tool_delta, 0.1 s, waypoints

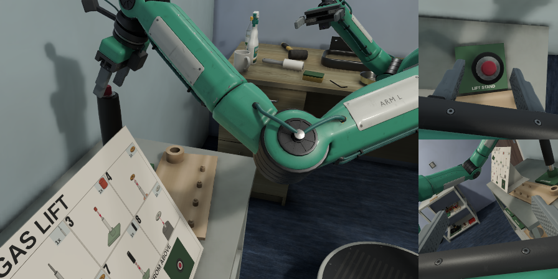R 340 201 1096, -48 7 -87, -82 31 48, 110. L -206 278 698, -45 88 17, 36 0 93, 60. Camera 549, 2 50 86, 100 -4 0

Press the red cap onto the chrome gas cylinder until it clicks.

R500499500500500500500 L493500450499500501500
